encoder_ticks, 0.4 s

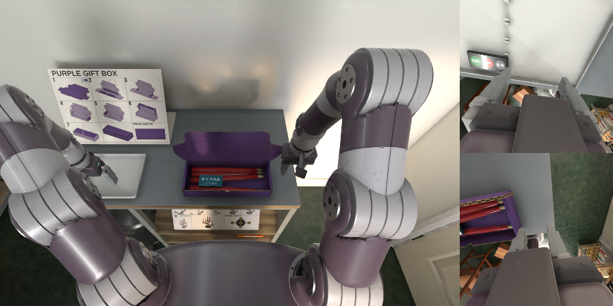R joints 3 30 6 121 2 23 -4, 401 -203 117, 1 1 -100, 0 -100 -1, 40. L joints 40 45 8 98 2 29 -41, 388 458 66, 1 -1 -100, 0 -100 1, 94. Torso joints 707. Base. Head 0 55. Camera 15 1 772, 57 0 -82, 0 -100 0
2080,2390,2114,3425,2065,2307,1998,40,2501,2565,2136,3160,2067,2381,1580,94,707,0,0,2048,2049,2674

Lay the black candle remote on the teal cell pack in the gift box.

2081,2391,2114,3425,2064,2307,1998,41,2607,2701,2083,2955,2051,2497,1493,94,707,0,0,2048,2049,2675
